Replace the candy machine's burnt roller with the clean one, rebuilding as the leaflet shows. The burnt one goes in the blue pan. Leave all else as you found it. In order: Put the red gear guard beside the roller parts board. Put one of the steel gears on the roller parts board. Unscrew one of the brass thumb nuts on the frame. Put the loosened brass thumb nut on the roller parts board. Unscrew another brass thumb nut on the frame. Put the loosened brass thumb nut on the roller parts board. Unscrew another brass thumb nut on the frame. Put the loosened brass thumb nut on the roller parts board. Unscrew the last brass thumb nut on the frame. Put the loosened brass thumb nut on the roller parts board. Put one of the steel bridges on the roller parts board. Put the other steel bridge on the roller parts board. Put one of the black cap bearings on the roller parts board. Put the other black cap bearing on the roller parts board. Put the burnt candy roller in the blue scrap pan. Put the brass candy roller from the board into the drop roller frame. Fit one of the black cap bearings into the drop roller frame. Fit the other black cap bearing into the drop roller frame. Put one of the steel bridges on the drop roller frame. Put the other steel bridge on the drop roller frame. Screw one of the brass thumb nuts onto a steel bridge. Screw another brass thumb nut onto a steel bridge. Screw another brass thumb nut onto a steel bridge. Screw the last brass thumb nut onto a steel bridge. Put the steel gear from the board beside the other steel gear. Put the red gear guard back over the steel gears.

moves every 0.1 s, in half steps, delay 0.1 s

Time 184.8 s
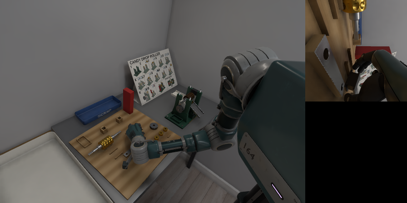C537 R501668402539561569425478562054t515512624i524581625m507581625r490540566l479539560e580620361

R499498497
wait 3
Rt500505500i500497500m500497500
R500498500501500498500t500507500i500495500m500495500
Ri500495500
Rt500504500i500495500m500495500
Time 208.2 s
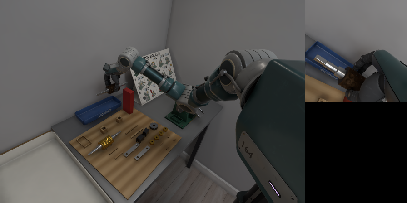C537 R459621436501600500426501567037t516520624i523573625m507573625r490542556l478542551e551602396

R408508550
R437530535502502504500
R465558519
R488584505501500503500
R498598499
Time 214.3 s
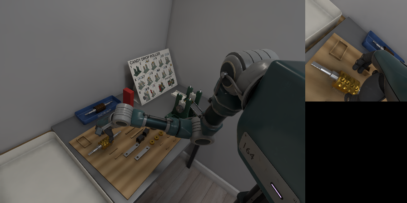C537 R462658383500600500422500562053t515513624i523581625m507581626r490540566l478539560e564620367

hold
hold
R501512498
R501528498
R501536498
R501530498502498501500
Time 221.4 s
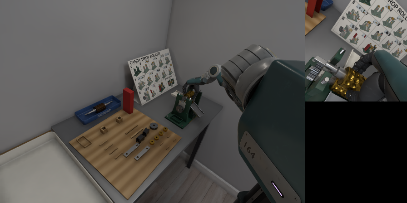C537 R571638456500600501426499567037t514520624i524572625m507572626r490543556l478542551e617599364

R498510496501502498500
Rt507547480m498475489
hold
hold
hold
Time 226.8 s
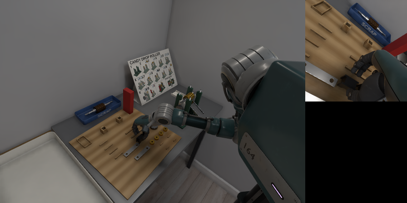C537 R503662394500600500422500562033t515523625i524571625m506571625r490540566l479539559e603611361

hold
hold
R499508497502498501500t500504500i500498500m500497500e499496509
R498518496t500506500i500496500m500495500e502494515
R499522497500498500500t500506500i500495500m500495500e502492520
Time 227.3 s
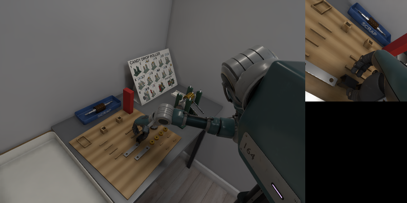C537 R503663395500600501421499562030t515525625i524569625m506569625r490540566l479539559e603610362

R501518498t500505500i500495500m500495500e500492519
Rt500505500i500495500m500495500e500494512
R499504497t500499500i500495500m500498500
Rt501507498i499497499m500497499
Rt502516495i498495498m500494497r500500497l500500497
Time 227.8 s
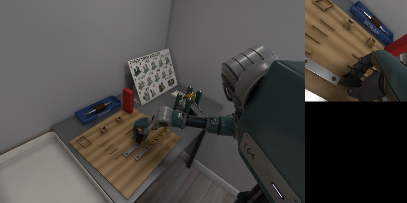C537 R503666395500600500421500561021t515528625i524563626m506564626r490540566l479539559e604609365

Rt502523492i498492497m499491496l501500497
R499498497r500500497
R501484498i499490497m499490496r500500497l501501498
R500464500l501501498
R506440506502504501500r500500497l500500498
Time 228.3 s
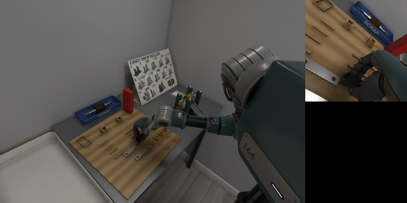C537 R503665395500600500421500561018t515531624i523564625m506563625r490540561l479540556e604609365

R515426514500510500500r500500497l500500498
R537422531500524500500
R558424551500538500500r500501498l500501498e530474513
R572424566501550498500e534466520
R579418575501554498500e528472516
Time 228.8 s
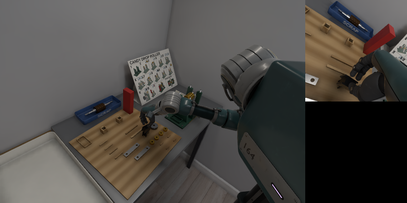C537 R512646402499600501434499575000t516543620i523557623m506557622r491540558l479541552e609605366

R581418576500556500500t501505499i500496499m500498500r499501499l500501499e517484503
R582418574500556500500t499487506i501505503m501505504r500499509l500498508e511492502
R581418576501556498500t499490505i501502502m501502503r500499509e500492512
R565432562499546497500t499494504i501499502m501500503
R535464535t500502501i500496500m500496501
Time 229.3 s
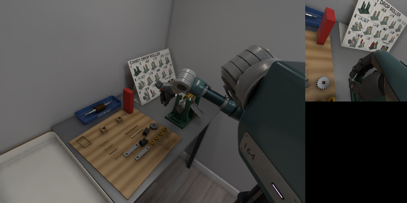C537 R532626422499600501476499597005t515538624i524559625m506557625r490540565l478539559e614600368

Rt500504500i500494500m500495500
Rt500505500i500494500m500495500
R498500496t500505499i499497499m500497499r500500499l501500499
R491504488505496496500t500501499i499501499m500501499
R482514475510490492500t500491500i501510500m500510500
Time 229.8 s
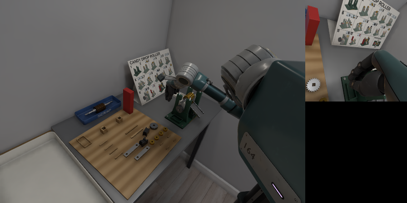C537 R535623424500600501482499598000t515542624i524552625m507552626r490540566l479539559e613600369

R467528457517482482500t500482500i502516500m500517500r500500501
R452540439525476473500t500482500i500515500m500516500l500500501
R438552424530468465500
R432560415533464457500t500495500i499504500e434522545
R430566410531464451500e411530547
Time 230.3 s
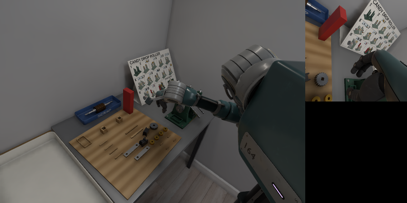C537 R525632412519596521462487592032t515524624i524570625m507571625r490540566l479539560e609602372

R430566410531464448500e394544526
R432566411526468448500e394562474
R434568415523470449500e405570429
R447572429518476455500e430560410
R466576452512482465500e458542414
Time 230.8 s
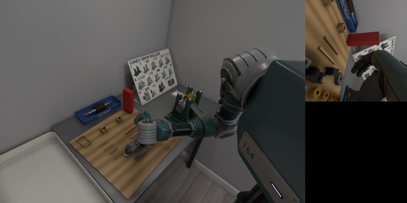C537 R509648392547571551433492574034t515522624i524571625m507571625r490540566l479539560e585615372

R483570474507490476500e477524440
R492560486504492486500
R497538493502496492500
hold
hold
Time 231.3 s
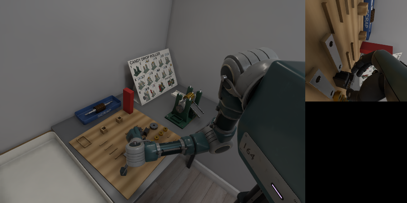C537 R505662387555560559427500568034t515522624i524571625m507571625r490540566l479539560e577621359

hold
hold
hold
R505512503
R508526507502502501500
R510532511
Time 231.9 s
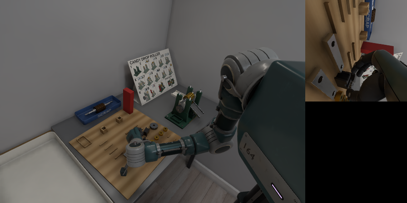C537 R506665388555560558427500569034t515522624i524571625m507571625r490540566l479539560e577621359

R508526510499502502500
R509514505
hold
R501500498
hold
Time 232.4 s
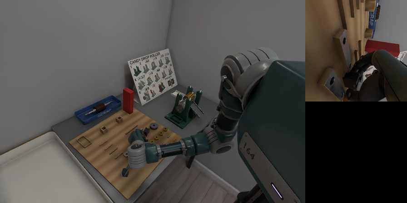C537 R507668389555560558428500569034t515522624i524571625m507571625r490540566l479539560e578621359

hold
Rt500505500i500495500m500495500
hold
Rt500505500i500495500m500495500
Rt500504500i500495500m500495500
Rt500503500i500495500m500495500
R501496498t500499500i500495500m500495500
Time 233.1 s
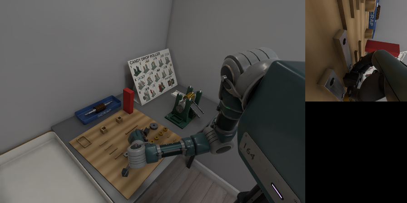C537 R507668389555561558428500569022t515528624i524565625m507565625r490540566l479539560e578621359

R501482498t500504499i500499499m500499499r500500499l500500499
R501466498501500503500t501513497i499497499m499497498r500500497l500500498
R496464500495502513500t502520494i499494498m499495497l501500497
R490474501486504527500i499492497m499493497r500500497
R482482503478506545500t501517495i498489497m500491497r500500497l501500497e530492508
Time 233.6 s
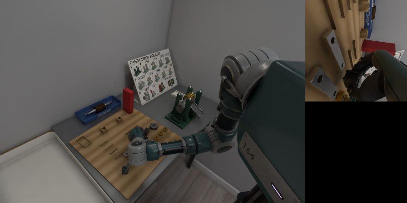C537 R507663389553563557428498569019t516530624i524564626m506563625r490540564l479539558e579620359

R475484506470508559500r500500497e540484523
R472484509465512567500r500500497l500500498e545478529
R472486509461514570500i499490497r500500497l500500498e549478515
R470492508456516569500e551478507
R472498509455516568500r500501498l500501498e551474516
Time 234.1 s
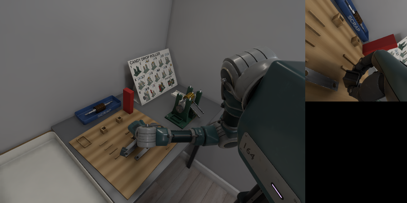C537 R499661390517593533439484578018t515530624i523563626m506563625r491540560l479539554e589617363

R472508509453516567500e547474514
R472516509452514565500e543480502
R472520509453514560500r499501499l500501499e533480510
R474518508454512554500e523484512
R480516507463510543500e515490506
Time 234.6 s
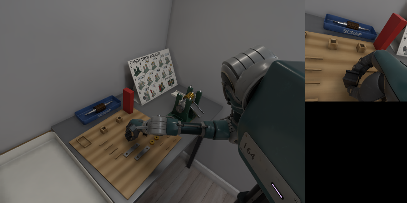C537 R489663391464593495459489591018t515530624i524563626m507563625r490541558l479540552e600611365

R486512503473506530500r500501499l500501499e507498497
R493506500486504515500e501500498
hold
Rr500501499
R499500497500500500500
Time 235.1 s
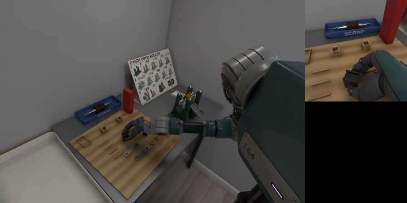C537 R485665392443580480465499594018t515530624i524563626m507563625r490542556l478542551e602610365

hold
R499504497
R501514498501502503500e497504493
R501518498e496504495
R501518498e496500502
R499510497e497498510
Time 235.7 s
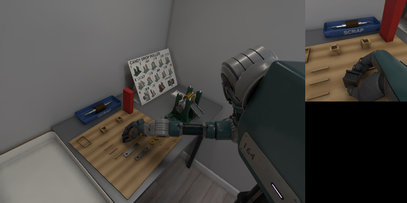C537 R485667392442579480466499594018t515530624i524563626m507563625r490543556l478542551e601611364

Re498498508
hold
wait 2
Rt501513496i499493497m499493497
Rt500505499i500498499m500498499
Rt500499500i500501500m500501500
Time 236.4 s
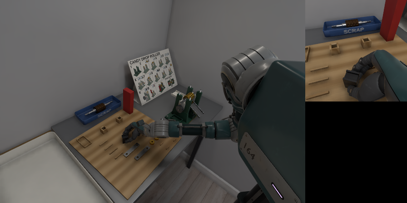C537 R485668392442579480466499594018t515530624i524562625m506563625r490543556l478542551e601611365

Rt500499500i500501500m500501500
Rt500498500i500502500m500502500
Rt500498500i500502500m500502500
Rt500495500i500507500m500506500r500499501l500499501
Rt500493500i500508500m500508500r500497503
Rt500495500m500506500r500498506l500498505
Rl500499504
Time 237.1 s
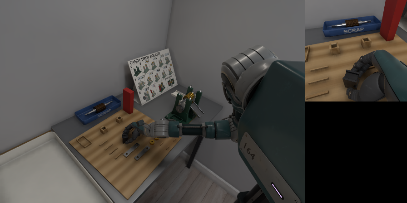C537 R485669392442579480466499594032t515523624i524570625m506570625r490541557l478541552e601611365

Rr500500503l501498504
Rr500500502l501499504
Rr500500502
Rr500500502
Rr500500502
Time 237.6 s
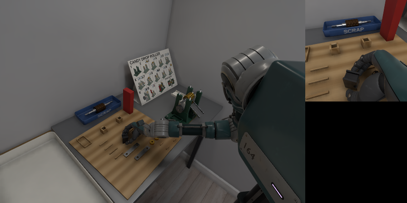C537 R485669392442579480466499594038t515521624i524573625m506573625r490540564l479539559e601611365

Rr500500502l500500501
R501496498
R499488497501502498500
R498480499504502493500
R495482497508500479500
R491486495514498464500e464500546
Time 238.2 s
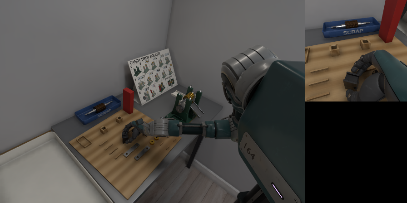C537 R485666392447583483467499594038t515521624i524573625m506573625r490540566l479539560e600610366

R487488495520500447500e433508553
R484486493524500435500
R482486492527500428500
R483488490528498426500
R485492491527500423500
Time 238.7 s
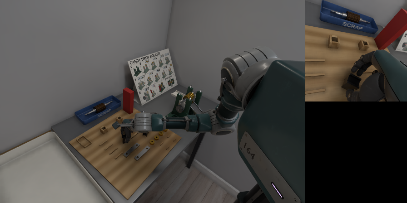C537 R484664391497600501466498594038t515521624i524573625m506573625r490540566l479539560e577615376

R484498493527500423500e357510506
R484502493527500423500e359502498
R485506494528500426500
R487508495526500429500e383496463
R490508494524500435500e406508423
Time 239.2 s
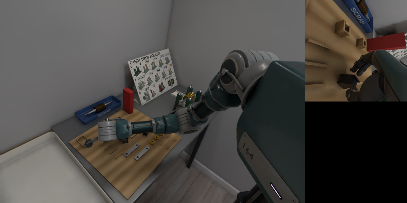C537 R482664391557579522465499594038t515521624i524573625m506573625r490540566l479539560e544616373

R492506493519500448500e433512416
R498506492513500463500e454508433
R501502498507498481500
hold
R503500499
